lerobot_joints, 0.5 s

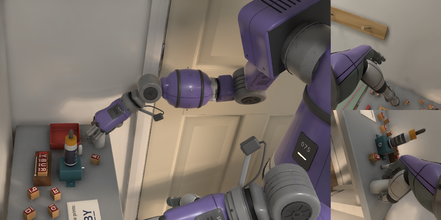R joints -20 27 30 99 42 -41 -52, 286 -515 41, 14 -46 -88, 96 29 0, 38, tips 15 20 124, 24 72 126, 6 73 126, -10 42 57. L joints 27 14 -12 134 25 -87 65, 442 58 356, 26 -71 -65, -95 -31 -5, 96, tips 15 12 123, 21 -106 124, 4 -106 125, -13 -107 122. Torso joints 541. Base. Camera 696 442 884, -45 -69 -57, -88 46 14
{"right_j1.pos": -20.0, "right_j2.pos": 27.1, "right_j3.pos": 30.1, "right_j4.pos": 99.0, "right_j5.pos": 42.3, "right_j6.pos": -41.4, "right_j7.pos": -51.9, "right_grip.pos": 39, "right_thumb_x.pos": 14.6, "right_thumb_y.pos": 19.8, "right_thumb_z.pos": 124.2, "right_index_x.pos": 24.1, "right_index_y.pos": 72.0, "right_index_z.pos": 125.8, "right_middle_x.pos": 6.2, "right_middle_y.pos": 72.8, "right_middle_z.pos": 125.6, "right_ring_x.pos": -10.2, "right_ring_y.pos": 41.9, "right_ring_z.pos": 56.9, "left_j1.pos": 27.0, "left_j2.pos": 13.8, "left_j3.pos": -11.7, "left_j4.pos": 133.7, "left_j5.pos": 24.8, "left_j6.pos": -87.1, "left_j7.pos": 65.1, "left_grip.pos": 100, "left_thumb_x.pos": 15.0, "left_thumb_y.pos": 12.0, "left_thumb_z.pos": 123.1, "left_index_x.pos": 21.1, "left_index_y.pos": -105.6, "left_index_z.pos": 124.2, "left_middle_x.pos": 4.0, "left_middle_y.pos": -106.2, "left_middle_z.pos": 125.3, "left_ring_x.pos": -12.6, "left_ring_y.pos": -106.9, "left_ring_z.pos": 121.5, "t1.pos": 541.3, "forward.pos": 0.0, "left.pos": 0.0, "turn_left.pos": 0.0}

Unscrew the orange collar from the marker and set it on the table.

{"right_j1.pos": -20.7, "right_j2.pos": 28.1, "right_j3.pos": 33.3, "right_j4.pos": 106.4, "right_j5.pos": 40.7, "right_j6.pos": -49.0, "right_j7.pos": -45.6, "right_grip.pos": 58, "right_thumb_x.pos": 15.1, "right_thumb_y.pos": 11.1, "right_thumb_z.pos": 124.0, "right_index_x.pos": 24.1, "right_index_y.pos": 82.2, "right_index_z.pos": 125.0, "right_middle_x.pos": 6.2, "right_middle_y.pos": 81.8, "right_middle_z.pos": 125.6, "right_ring_x.pos": -10.2, "right_ring_y.pos": 40.0, "right_ring_z.pos": 65.8, "left_j1.pos": 27.0, "left_j2.pos": 13.8, "left_j3.pos": -11.7, "left_j4.pos": 133.6, "left_j5.pos": 24.8, "left_j6.pos": -87.1, "left_j7.pos": 65.1, "left_grip.pos": 100, "left_thumb_x.pos": 15.0, "left_thumb_y.pos": 12.0, "left_thumb_z.pos": 123.1, "left_index_x.pos": 21.1, "left_index_y.pos": -105.6, "left_index_z.pos": 124.2, "left_middle_x.pos": 4.0, "left_middle_y.pos": -106.2, "left_middle_z.pos": 125.3, "left_ring_x.pos": -12.6, "left_ring_y.pos": -106.9, "left_ring_z.pos": 121.5, "t1.pos": 541.3, "forward.pos": -0.1, "left.pos": -0.1, "turn_left.pos": 0.0}
